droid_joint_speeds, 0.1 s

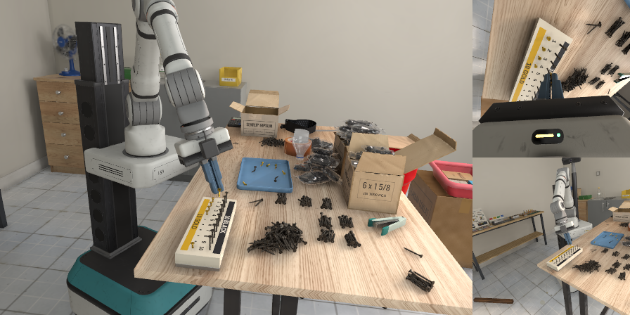R joints 35 29 97 22 46 -16, 575 -292 97, 30 11 -95, 51 82 26, 2. Torso joints 339. Base. Camera 969 -876 412, -48 81 -33, 85 52 4

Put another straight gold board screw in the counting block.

[0.27, 0.15, -0.17, 0.37, -0.32, -1.09, 1.00, 0.000, 0.000, 0.000, 0.00]
